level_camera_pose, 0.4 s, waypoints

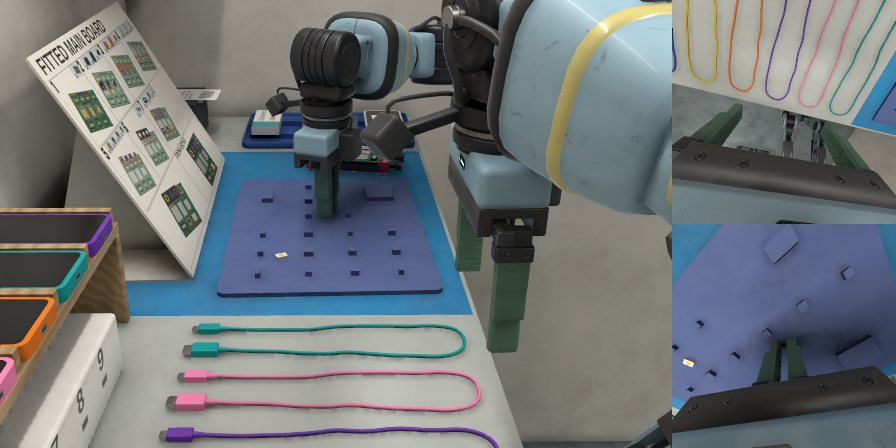R -12 406 958, 0 100 1, 38 -1 92, 10. L 114 284 501, 0 100 0, -4 0 100, 110. Base. Camera 426, 0 41 91, 100 0 0
R497601489500600501538499592010 L528571375500600500496500600110 B500500500

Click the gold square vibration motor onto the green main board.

R497599489500600501538499592008
